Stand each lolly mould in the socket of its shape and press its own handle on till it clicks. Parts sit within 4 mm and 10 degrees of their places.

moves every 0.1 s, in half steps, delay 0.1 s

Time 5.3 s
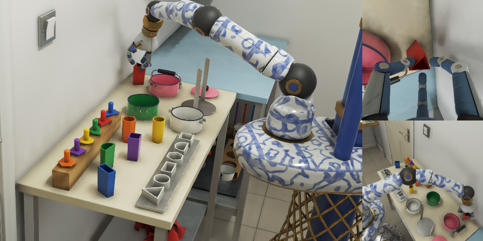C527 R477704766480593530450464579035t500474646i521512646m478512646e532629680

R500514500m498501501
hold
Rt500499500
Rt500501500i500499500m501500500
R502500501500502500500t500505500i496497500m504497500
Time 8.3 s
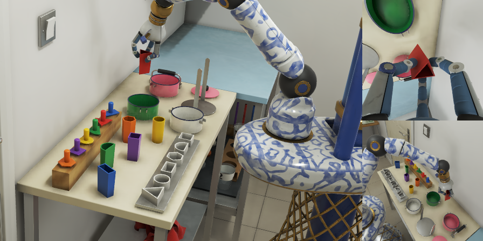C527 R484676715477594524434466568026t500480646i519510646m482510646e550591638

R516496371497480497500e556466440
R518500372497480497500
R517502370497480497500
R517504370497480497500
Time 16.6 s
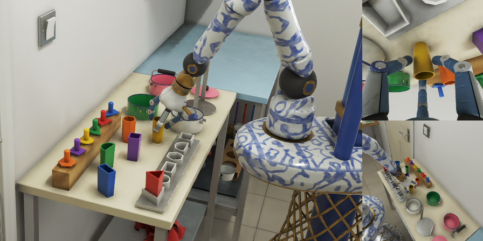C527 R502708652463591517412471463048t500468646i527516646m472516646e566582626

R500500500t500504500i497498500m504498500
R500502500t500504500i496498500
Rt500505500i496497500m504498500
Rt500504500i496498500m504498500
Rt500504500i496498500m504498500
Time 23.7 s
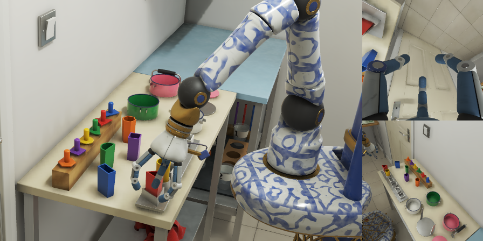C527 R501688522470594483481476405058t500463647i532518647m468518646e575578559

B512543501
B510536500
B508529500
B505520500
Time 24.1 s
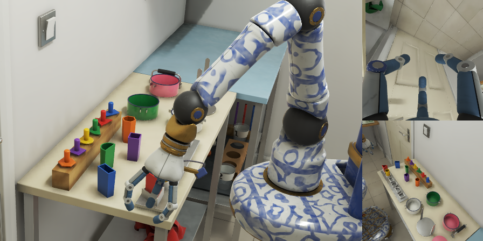C527 R499688504470594483481476405058t500463647i532518647m468518646e573578543

B502510500
hold
hold
hold
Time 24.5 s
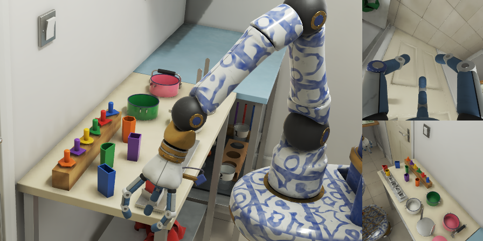C527 R499688501470594483481476405058t500463647i532518647m468518646e573578541

hold
R489492524500504500500t500503500i497498500m502499500
R479484552499512497500t500503499i496498499m503499499
R466484581498526495500t500506498i493496498m507496498
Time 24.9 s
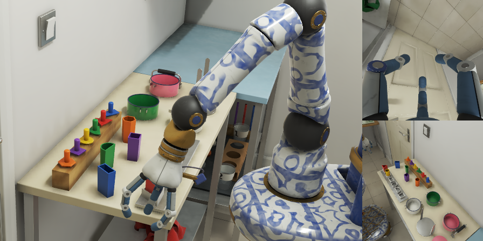C527 R497687504470594483479476405056t500464647i531518647m469518646e573577543

R457488599498538495500t500501500i499500500m500500501
R452494610499548493500t500503500i497498500m503498500
R452498612497556492500t500499501i502501501m499501501
R452502610496562494500
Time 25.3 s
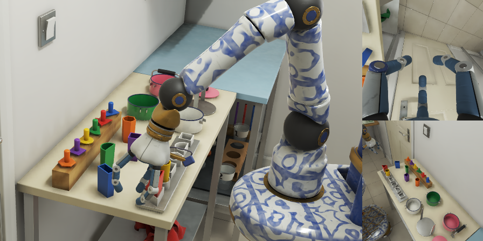C527 R489685525471595490451476416048t500468646i527516646m472516646e569577546

R452502610497564497500
R452504610499562497500
R452504610498560499500e459518488
R452508610497554501500e454522490
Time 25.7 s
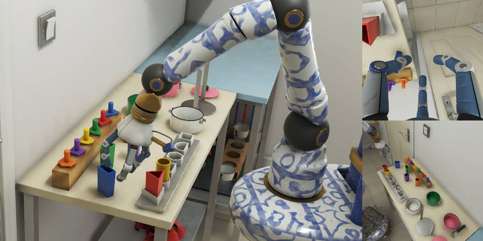C527 R479686548472596500419476447050t500467646i529516646m472517646e562580545

R454512607499546502500
R461516592501532503500
R471518570501520503500
R485512539
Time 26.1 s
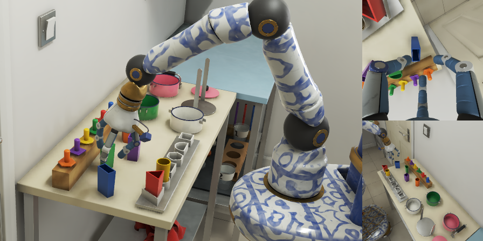C527 R470689569472596508407475473050t500467646i529516646m472517646e552585546

hold
hold
hold
hold
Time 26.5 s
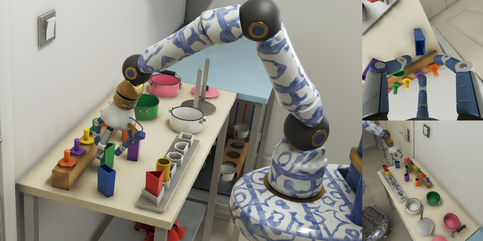C527 R469690572472596508406475475050t500467646i529516646m471517646e551586547

hold
R501500498
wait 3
R500514500t500504500i496498500m503498500
R500528500
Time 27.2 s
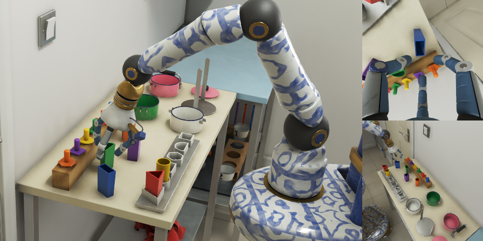C527 R469691572472596508407475475049t500468646i528516646m472517646e550586546

R500536500t500504500m503498500
R500536500t500500501i500499500m500499500
R500542500t500503499i496497499m504497499
R499548502t500502500i499499500m501499500
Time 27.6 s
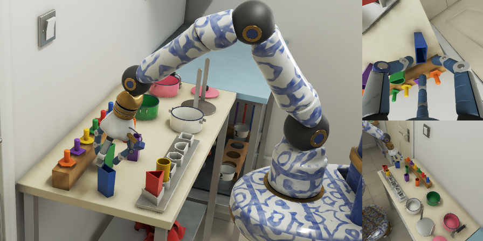C527 R469699572472596508406475475042t500471647i525514646m474514646e546589547

R500546500t500503499i498499499m502499499
R500536500t500505498i494497498m505497498
R500520500t500501500i499500500m501500500
Rt500502499i496498499m504498499
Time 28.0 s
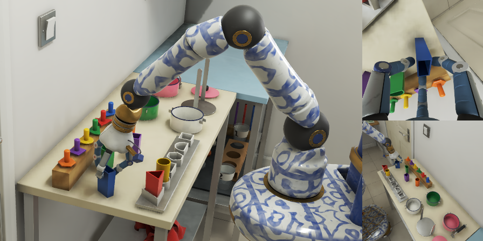C527 R468707572472596508406475475033t500475645i521512645m478512645e542592547

Rt500497502i503502502m498502502
Rt500498501
Rt500500501i500500501m499500501
R500500500t500504500i497498500m503498500
Ri496498500m504498500
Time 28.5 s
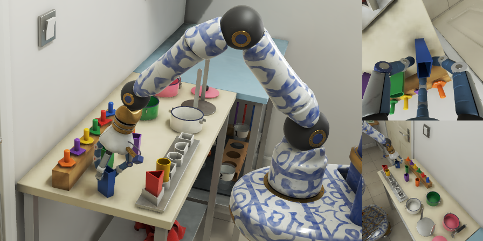C527 R468707572472596508407475475036t500474646i522513646m477513646e542592547

Rt500504500i496498500m504498500
Rt500504500i496498500m504498500
Rt500504500i496497500m504498500
Rt500499500i501500500m504498500
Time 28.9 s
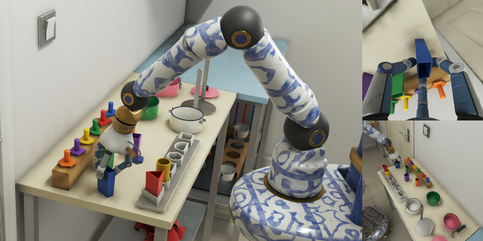C527 R468707572472596508407475475027t500478647i518511647m482511647e542592547

Rt500502499i497498498m502499499
Rt500506497i492495496m506496497
Rt500506498i493496497m504497498
Rt500504498i495497498m503498498
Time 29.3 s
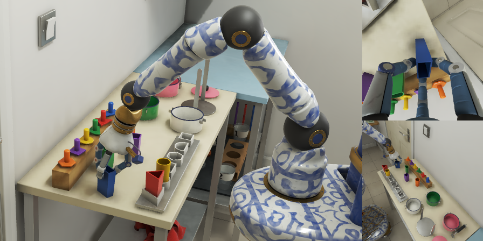C527 R468707572472596508407475475025t500479646i517511646m483510646e542592547

R504496502500502500500t500504499
R514472508498506499500i496496498
R528444517498512499500
R551422532497526497500
